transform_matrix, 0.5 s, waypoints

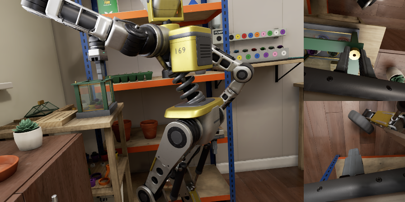R -24 -270 528, -9 11 -99, 64 77 3, 0. L 298 180 1010, 0 0 -100, -55 83 0, 21. Base. Camera -469 763 1033, 63 -76 -17, -77 -62 -10
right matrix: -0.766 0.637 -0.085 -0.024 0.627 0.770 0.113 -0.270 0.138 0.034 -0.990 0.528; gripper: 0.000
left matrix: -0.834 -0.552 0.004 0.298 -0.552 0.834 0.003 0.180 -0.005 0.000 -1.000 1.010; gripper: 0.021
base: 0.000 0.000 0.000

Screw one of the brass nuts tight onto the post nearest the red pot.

right matrix: -0.766 0.637 -0.085 -0.024 0.627 0.770 0.113 -0.270 0.138 0.033 -0.990 0.528
left matrix: -0.883 0.469 0.005 0.298 0.469 0.883 0.004 0.180 -0.002 0.006 -1.000 1.009; gripper: 0.015
